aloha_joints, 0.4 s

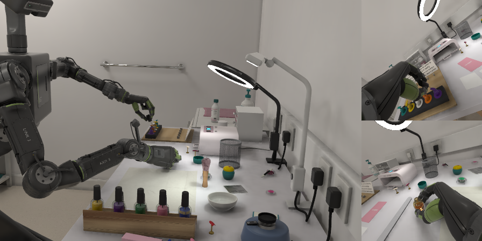R joints 23 28 -37 99 27 -33 70, 555 -47 19, 25 78 -58, 97 -21 14, 23, tips 15 28 124, 24 68 125, 7 66 125, -10 43 56, -22 42 51. L joints 85 86 -105 121 11 -26 78, 494 338 103, 47 -9 -88, -87 15 -47, 8, tips 15 -35 124, 24 -59 125, 6 -58 125, -10 -43 56, -22 -41 51. Torso joints 315. Base. Camera 419 -1368 455, 13 97 -21, 99 -13 3
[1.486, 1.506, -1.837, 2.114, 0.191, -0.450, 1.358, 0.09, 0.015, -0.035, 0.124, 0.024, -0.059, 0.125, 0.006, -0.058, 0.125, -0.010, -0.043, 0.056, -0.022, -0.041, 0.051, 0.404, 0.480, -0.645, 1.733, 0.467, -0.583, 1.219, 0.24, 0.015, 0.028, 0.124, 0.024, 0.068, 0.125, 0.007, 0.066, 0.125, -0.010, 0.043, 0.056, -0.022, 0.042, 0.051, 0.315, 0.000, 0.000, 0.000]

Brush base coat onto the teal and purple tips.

[1.473, 1.510, -1.836, 2.135, 0.157, -0.465, 1.387, 0.00, 0.018, -0.050, 0.119, 0.022, -0.047, 0.121, 0.006, -0.055, 0.124, -0.010, -0.042, 0.056, -0.021, -0.041, 0.051, 0.403, 0.479, -0.646, 1.731, 0.466, -0.581, 1.219, 0.09, 0.018, 0.057, 0.113, 0.021, 0.048, 0.119, 0.006, 0.054, 0.121, -0.010, 0.043, 0.056, -0.021, 0.041, 0.052, 0.315, 0.000, 0.000, 0.000]
